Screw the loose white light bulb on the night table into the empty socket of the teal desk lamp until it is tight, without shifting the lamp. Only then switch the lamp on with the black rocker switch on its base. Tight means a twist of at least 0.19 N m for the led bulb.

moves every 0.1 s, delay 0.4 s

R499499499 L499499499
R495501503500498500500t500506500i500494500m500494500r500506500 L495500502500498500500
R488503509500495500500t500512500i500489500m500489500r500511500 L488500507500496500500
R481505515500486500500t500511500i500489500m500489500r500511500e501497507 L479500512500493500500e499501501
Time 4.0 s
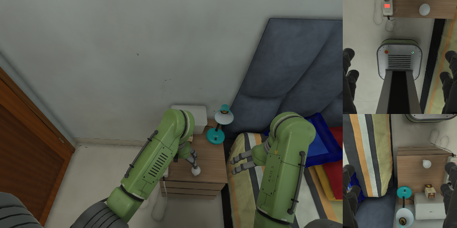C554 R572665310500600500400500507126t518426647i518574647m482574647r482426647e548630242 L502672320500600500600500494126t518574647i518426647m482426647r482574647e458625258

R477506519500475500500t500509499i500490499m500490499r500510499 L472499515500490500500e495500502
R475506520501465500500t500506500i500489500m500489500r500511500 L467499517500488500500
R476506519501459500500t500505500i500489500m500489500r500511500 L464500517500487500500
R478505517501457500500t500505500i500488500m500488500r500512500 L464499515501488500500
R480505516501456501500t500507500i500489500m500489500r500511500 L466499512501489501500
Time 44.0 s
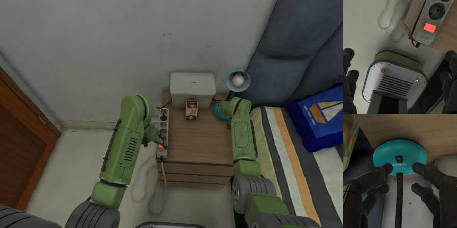C554 R569690394513579560402500521018t519491649i518525651m482525651r482475652e552637280 L474672333500600500596500528126t518574647i518426647m482426647r482574647e453628261

Rt498508493i500481496m500497497r500503497
Rt492497499i500476484m500494486r500507486
Rt486486500i500478465m500495467r500506467
Rt485483500i500483456m500503459r500497459
Rt491484501i500488464m500505467r500495467
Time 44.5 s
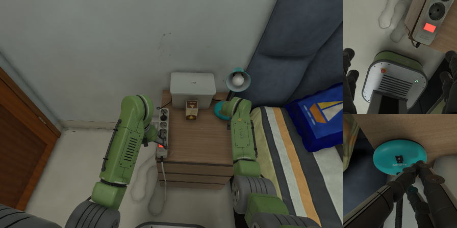C554 R569690394513579560402500521000t518522645i518532658m482511656r482489656e552637280 L474672333500600500596500528126t518574647i518426647m482426647r482574647e453628261

Rt495489501i500501481m500504485r500498482
Rt498495501i500504494m500503494r500496497
Rt499499500i500503497r500497498
R500500500
R501505504t500501500i500500499m500500499r500499498
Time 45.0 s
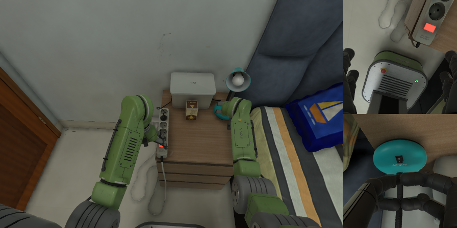C554 R569690394513579560402500521000t502502645i518509614m482509612r482492612e552637280 L474672333500600500596500528126t518574647i518426647m482426647r482574647e453628261

R502510507
R502513508
R501515505t500500501i500499499
R500512503
R500509501
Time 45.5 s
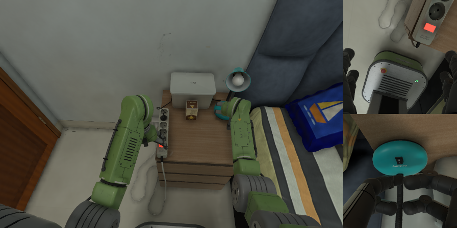C554 R570692396513579560402500521000t500500646i518512609m482511609r482489608e552637281 L474672333500600500596500528126t518574647i518426647m482426647r482574647e453628261

R500507500
R500506500
R500505500
R500506499
hold
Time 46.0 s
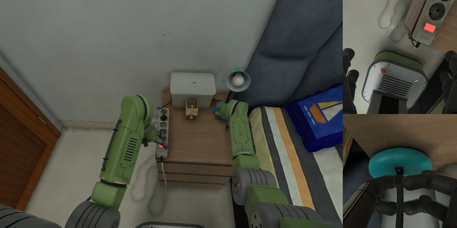C554 R570699398513579560402500521000t500500647i518511608m482511608r482489608e553635285 L474672333500600500596500528126t518574647i518426647m482426647r482574647e453628261

hold
R499495495
R498486491
R496475484t501499501
R494469476
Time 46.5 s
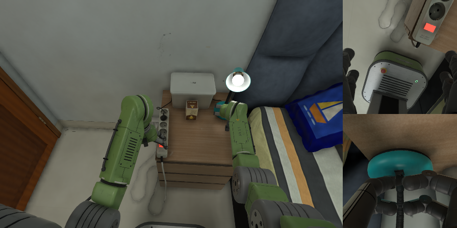C554 R570700399513579561402500521000t500501646i518511608m482511608r482489608e553635286 L474672333500600500596500528126t518574647i518426647m482426647r482574647e453628261

R493468466
R492469461
R492473462
R493478466
R494483472
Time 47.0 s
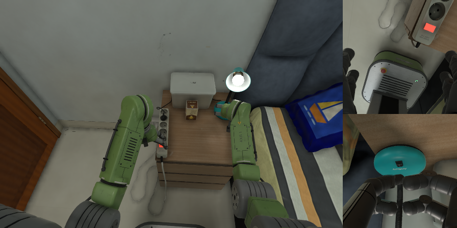C554 R568690390513579560402500521000t501500647i518511608m482511608r482489608e552638277 L474672333500600500596500528126t518574647i518426647m482426647r482574647e453628261

R495488480
R497493489
hold
hold
hold
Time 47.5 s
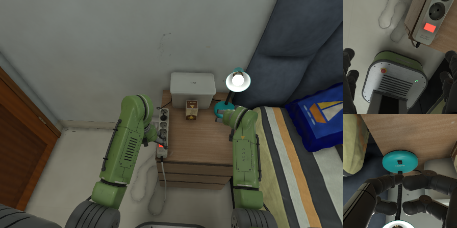C554 R565678373513579560402500521000t501500647i518511608m482511608r482489608e550643261 L474672333500600500596500528126t518574647i518426647m482426647r482574647e453628261

Rt500497501i500501504m500501504r500499504
Rt505480506i500509521m500509521r500491521
Rt508456507i500533537m500533537r500467537
Rt513444501i500549532m500549532r500451532
Rt513450494i500551515m500551515r500449515
Ri500532502
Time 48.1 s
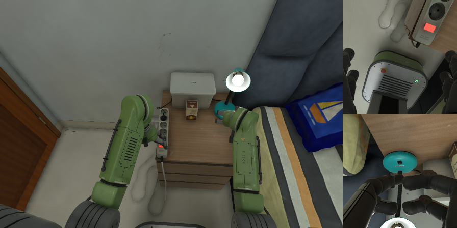C554 R564677371513579560402500521000t501499647i518511609m482511609r482489609e549643258 L474672333500600500596500528126t518574647i518426647m482426647r482574647e453628261

Rt505485495
Ri500505499m500505499r500495499
Ri500502500
hold
hold
